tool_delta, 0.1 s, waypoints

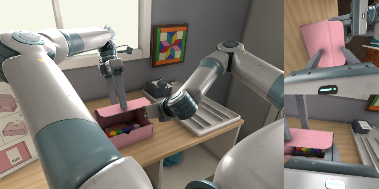R 20 424 671, -40 55 73, 89 3 46, 2. L -84 363 623, 21 92 -34, 46 -40 -79, 85. Base. Camera 534, 1 46 89, 100 -1 0

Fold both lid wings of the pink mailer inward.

R500500500500500500514 L500500500 B500500500
